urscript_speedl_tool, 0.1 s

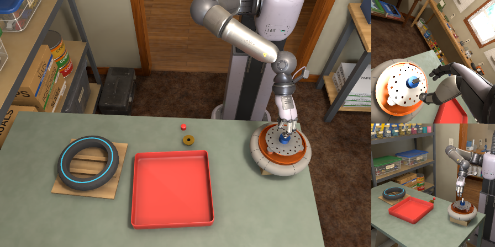R 306 781 550, -1 100 0, 17 1 -99, 44, tips 13 11 104, 20 67 105, 5 68 105, -8 34 55. Base. Camera 984, 0 81 58, 100 0 0

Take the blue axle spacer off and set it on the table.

speedl(in_tool([0.017, 0.010, 0.026, 0.00, 0.00, 0.00]), a=5)
rq_move(116)
set_thumb([0.000, 0.000, 0.000])
set_index([0.000, 0.000, 0.000])
set_middle([0.000, 0.000, 0.000])
set_ring([0.000, 0.000, 0.000])
set_base([0.000, 0.000, 0.00])
